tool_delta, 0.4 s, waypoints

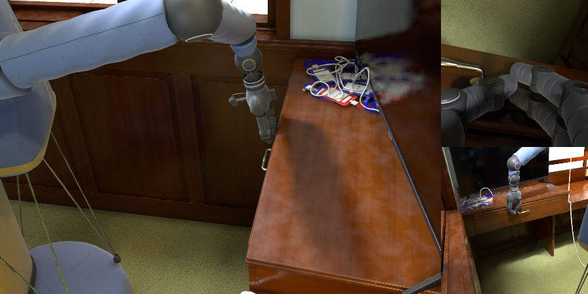R 77 1031 1397, 19 98 -2, 8 0 100, 0, tips 0 -9 176, 15 5 178, -15 5 178. Base. Camera 1823, -4 61 79, 100 7 0

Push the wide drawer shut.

R500500500500499500500t500501500i500500500m500500500 B500500500
